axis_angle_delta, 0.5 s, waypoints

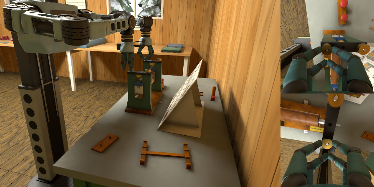R 434 47 243, 1 0 -100, 19 -98 0, 20, tips 18 -18 131, 19 18 131, -19 8 127, -19 -3 127. L 451 331 243, 0 0 -100, 100 0 0, 20, tips 19 17 130, 19 -19 130, -19 -5 127, -19 6 127. Base. Camera 778 -890 481, -26 90 -36, 96 29 1

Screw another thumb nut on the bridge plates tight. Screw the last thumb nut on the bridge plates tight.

right position: 0.8 2.1 0.0; rotation: 0.01 0.01 -1.00 75.7; gripper: 0.5; thumb: 0.0 1.6 -0.6; index: 0.0 -2.6 -1.3; middle: 0.0 -1.3 -0.7; ring: 0.0 1.3 -0.7
left position: -1.9 1.5 0.0; rotation: 0.00 0.00 -1.00 76.4; gripper: 0.5; thumb: 0.0 -1.5 -0.5; index: 0.0 2.4 -1.0; middle: 0.0 1.2 -0.6; ring: 0.0 -1.1 -0.6
base: 0.0 0.0 0.0
